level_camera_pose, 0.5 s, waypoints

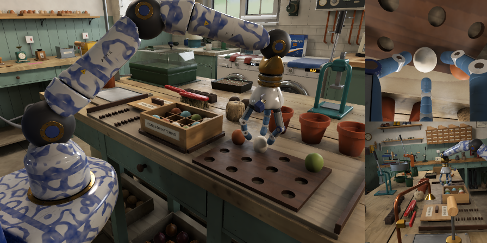R 219 314 683, -4 100 3, -53 -5 85, 50, tips 0 -33 147, 29 17 147, -28 17 147. Base. Camera 386, -1 36 93, 100 2 0
R555578421496600503447495585050t500500500i500500500m500500500 B500500500

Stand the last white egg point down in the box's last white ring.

R555582421496600503447495584021t500510500i491495500m509495500
